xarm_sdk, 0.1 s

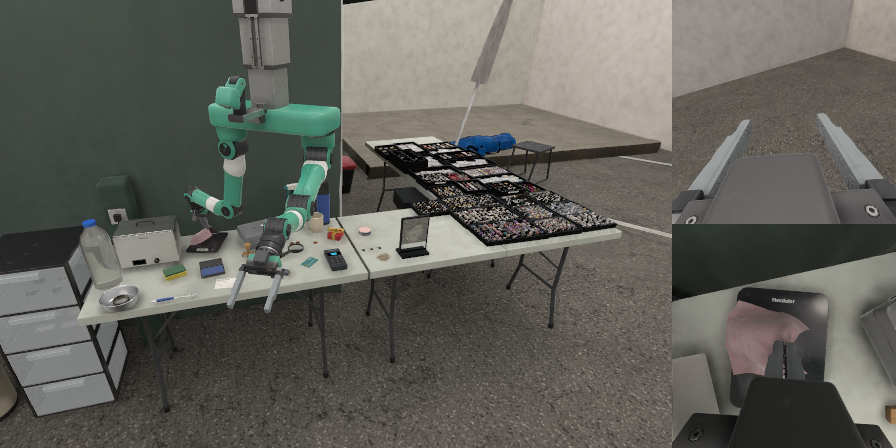R -104 -520 848, -35 -12 -93, -33 94 0, 2. L 739 357 1221, 92 20 -34, 21 -98 0, 80. Base. Camera 1340 829 1814, -82 -34 -46, -38 92 0
right.set_servo_cartesian([-103.9, -519.6, 848.0, 179.8, -21.8, -160.6])
right.set_gripper_position(19)
left.set_servo_cartesian([738.7, 356.6, 1220.8, -179.7, -69.9, 11.8])
left.set_gripper_position(850)
base.move(0.0, 0.0, 0.0)

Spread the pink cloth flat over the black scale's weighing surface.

right.set_servo_cartesian([-114.2, -497.7, 820.0, 179.8, -21.8, -160.6])
right.set_gripper_position(0)
left.set_servo_cartesian([738.7, 356.6, 1220.9, -179.8, -69.9, 11.8])
